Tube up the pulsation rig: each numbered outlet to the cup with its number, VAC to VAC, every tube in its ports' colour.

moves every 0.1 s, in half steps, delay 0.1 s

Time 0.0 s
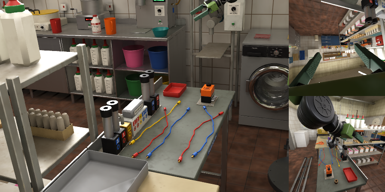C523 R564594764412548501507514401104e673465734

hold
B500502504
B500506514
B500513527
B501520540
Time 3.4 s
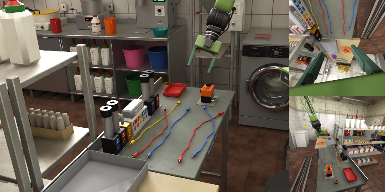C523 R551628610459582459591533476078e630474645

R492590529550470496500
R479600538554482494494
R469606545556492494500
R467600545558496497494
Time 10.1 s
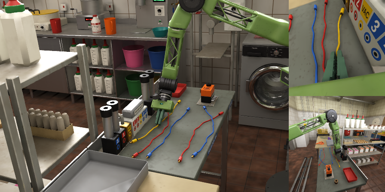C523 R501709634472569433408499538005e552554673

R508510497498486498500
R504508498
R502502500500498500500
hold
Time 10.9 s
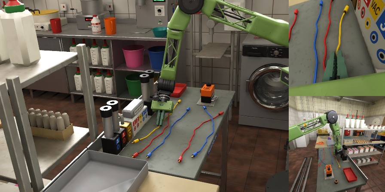C523 R503711634478569431405500531005e551557674

R532482526500514500500
R520498528500518500500
R506514524500514500500
R495520516500508500500
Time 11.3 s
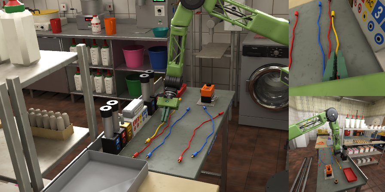C523 R509708640470569434409500541005e554552678

R491516509500504500500
R496506502
hold
hold
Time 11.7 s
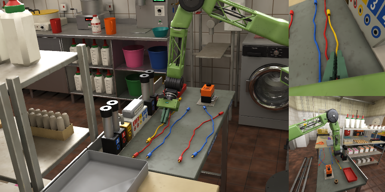C523 R508711641468569434410500543005e553554679

hold
R500500500500500500512
hold
hold
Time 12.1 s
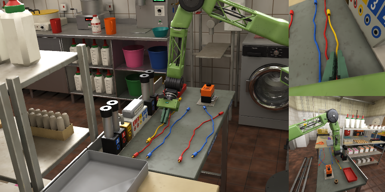C523 R508711641468569435410500543010e553554679

R500500498
R500500498
hold
R500498500
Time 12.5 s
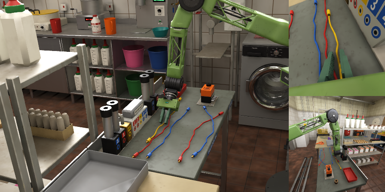C523 R508711641468569435410500543017e553554679

R498478496
R495454490500502500500
R485438465500504500500
R471436434500506500508
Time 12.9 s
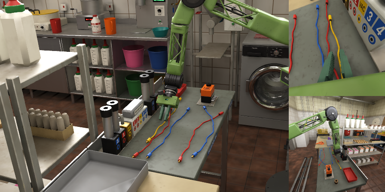C523 R507706640468569435410500544017e555550678

R461448409500508500500
R456462397498508500500
R453478391498510500500
R451484388498510502500
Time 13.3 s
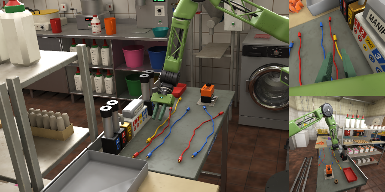C523 R498694619464568436413500549025e558541662

R451488388500510502500
R449496390500512502500
R449500394498512502500
R450504398498510502500
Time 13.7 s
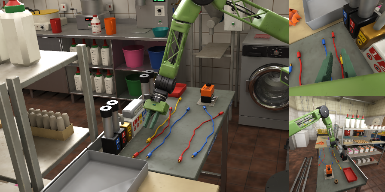C523 R487692594458568439417500556025e559542641

R453510413498510502500
R460512429500508500500
R468512446500506500500
R475514462
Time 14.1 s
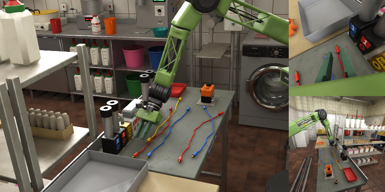C523 R478694576455567442421500561025e558547626

R484510479498502502500
hold
R500498500500502500500
R500500500
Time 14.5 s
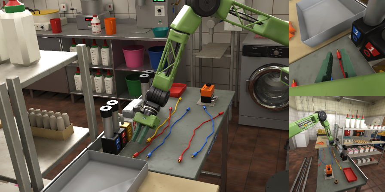C523 R475695572453566442422500563025e557551622

hold
R500502500
R498518496500498500500
R495538490500494500500
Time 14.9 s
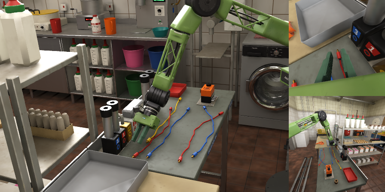C523 R475696572453567442422500563025e557551622

R493554489500494500500
R495556488500494500500
R495546492
R498536496500498500475
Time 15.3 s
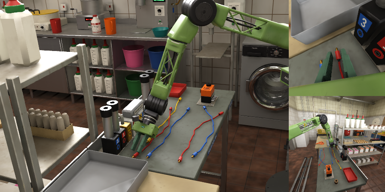C523 R474705570456567440420500560025e553560620

R500520500
hold
hold
hold
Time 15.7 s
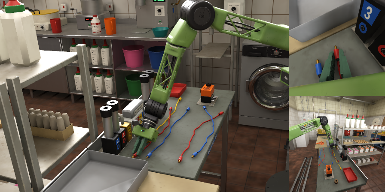C523 R473710570456567440419500559014e551565620

hold
hold
hold
R502480502500510500500
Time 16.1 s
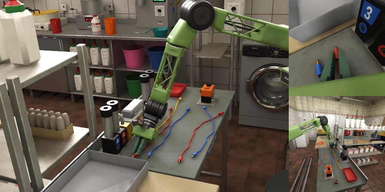C523 R473710570456567440419500559012e551565620

R502460506500520500500
R501456508500530500500
R497470512500538500500
R499480514500542500500
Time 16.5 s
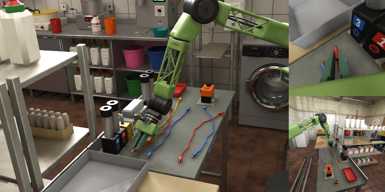C523 R473703571447567448431500572012e555558618

R499484516500542500500
R499488516502542500500
R499492518502542500500
R499492516502542500500
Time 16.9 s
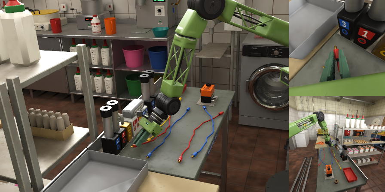C523 R473700575433567467456500590012e559552611

R497494516500542500500
R499496516500542500500
R497496518502542502500
R497496518502542502500
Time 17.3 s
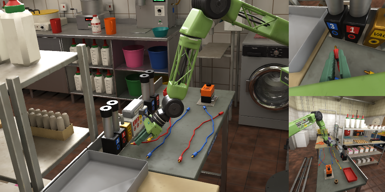C523 R473699578427567489486501599012e563551603

R497498518500542500500
R495500518500544500500
R495504518500542500500
R494506521502540500500
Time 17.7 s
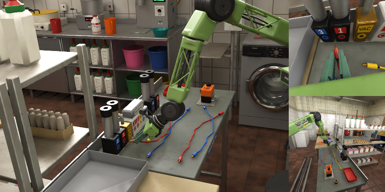C523 R473698582427567512517501598012e565552596

R486510521502534500500
R475512518500522500500
R477510514500512500500
R489506509
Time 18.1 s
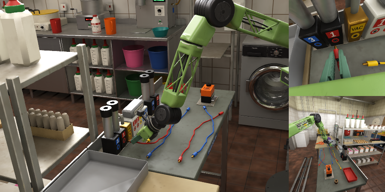C523 R469701587431567528538500593012e564557592

hold
R500500500
hold
R496500502
R489498507500502500500
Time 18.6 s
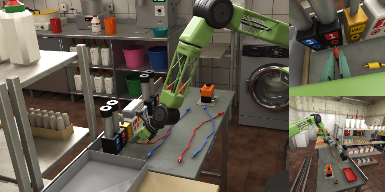C523 R468701587431567529538500592012e564558593

R481498510
R477500510
R477500510500500502500
R479500510
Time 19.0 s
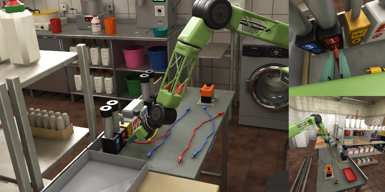C523 R464701589432567529539500592012e562559594

R473500512500500504500
R471498512
R469498512502500506500
R469498511
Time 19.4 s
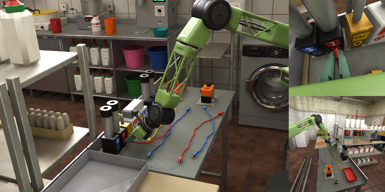C523 R463701589432567529539500592011e562560595

hold
hold
hold
R490498505500500502500
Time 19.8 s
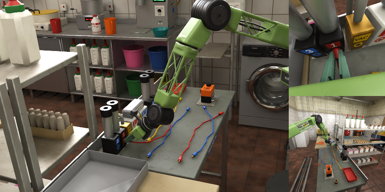C523 R462701590431567530539500592011e561561595

R502500500498500500500
R504500500
hold
hold
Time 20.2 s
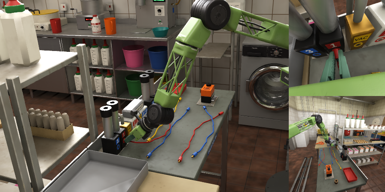C523 R462701590431567529539501592011e561560595

R502500504500502500513
R500500504
hold
R502496498
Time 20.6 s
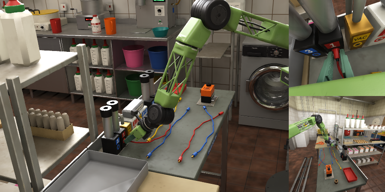C523 R462701590431567529539501592025e561560595

R517478491500496500500
R533458483500490500500
R542452479500478500500
R546458474502464500500
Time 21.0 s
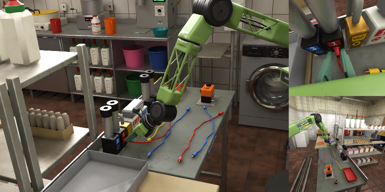C523 R466696588430567526536501593024e564555595

R542468475502458498500
R532478477500458498500
R525490482498460500500
R523496482498460500500
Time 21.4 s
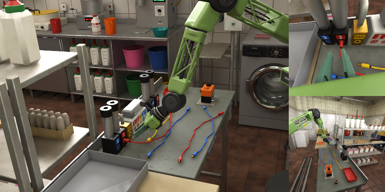C523 R475689582426567506508500600024e569543599

R523496480500458498500
R521498482500458498500
R519500484500460500500
R519502484500460500500
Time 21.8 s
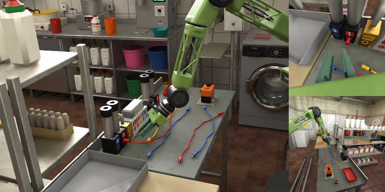C523 R479688579427567486481500598024e569539605

R519502484500458498500
R521504486500456498500
R521508486500456500500
R519512486498456500500
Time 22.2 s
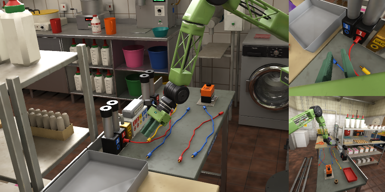C523 R484688575437568462448500586024e567539613

R517512487498454500500
R515514489500456500500
R513518489500458500500
R511522491500464500500
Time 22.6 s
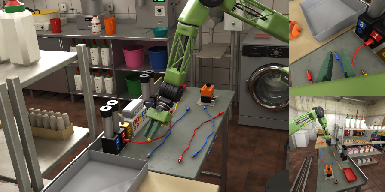C523 R488691572452567444423499564024e563542620

R508522495500472498500
R506518498500480498500
R502508498500490500500
hold
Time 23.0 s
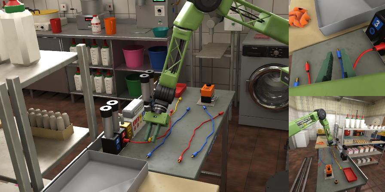C523 R490695571466568435411500546024e559547623

R500500500
hold
hold
R497520492
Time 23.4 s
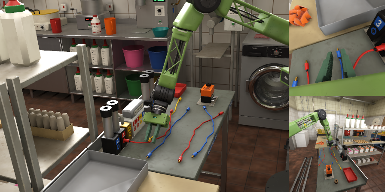C523 R490696571467568434411500545024e558548623

R493542487
R491556485
R493552487
R497544490
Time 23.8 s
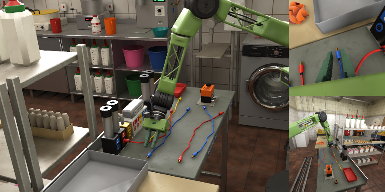C523 R489703569467568434411500545024e556554621

R498532496500500500476
R500516500
hold
hold
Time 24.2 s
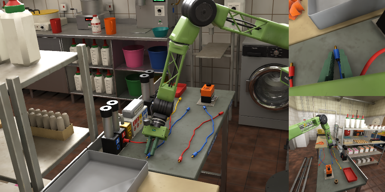C523 R489710568467568434411500545014e553561620

hold
hold
hold
hold
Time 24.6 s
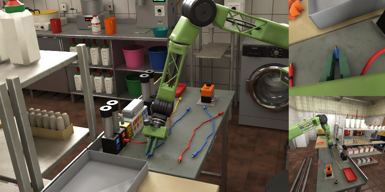C523 R489710568467568434411500545013e553561620

R496480498500510500500
R492462499500522500500
R486458497500534500500
R478470500500542500500
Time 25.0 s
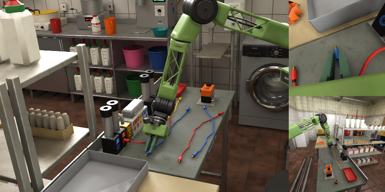C523 R488708567463568436413500550012e555557618

R474478502500546500500
R478482504500546500500
R476488504500544502500
R476492502502544502500
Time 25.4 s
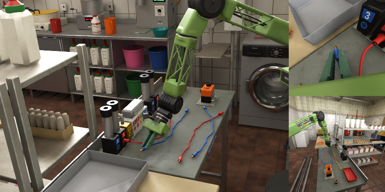C523 R483701568444568452436501577013e560551611

R478492504502544500500
R478492504500542500500
R478494506500540500500
R478496504500538500500
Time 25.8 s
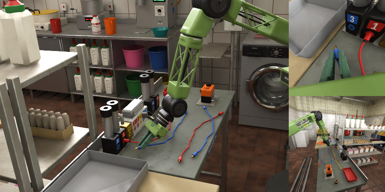C523 R478699568432568473463501593013e564550602

R480498504502538502500
R480498504502538502500
R480498504500538500500
R480500506500538500500
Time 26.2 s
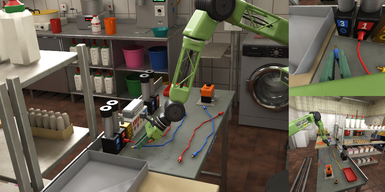C523 R474698569426567493491500600013e566551594

R480502506500538500500
R479502508502538500500
R477502510502536500500
R475506508500534500500
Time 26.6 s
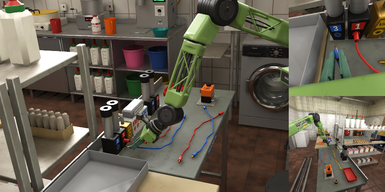C523 R469698571428568514519500598013e567556588

R471510510500528500500
R469514512500516500500
R479508510500508500500
hold
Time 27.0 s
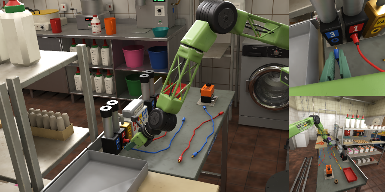C523 R463700573432568528538500593013e565563585

hold
hold
R490500505
R483500507
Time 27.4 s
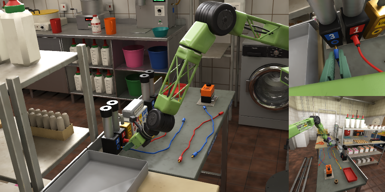C523 R462701573432568529539500592013e565563585

R479502510
R479500508
R477498510500498502500
R473498510500498504500
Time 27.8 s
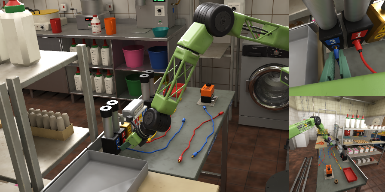C523 R458701575433568529539500592013e563565587

R473498510500500506500
R469498511502500506500
R473498510502498506500
R477498508
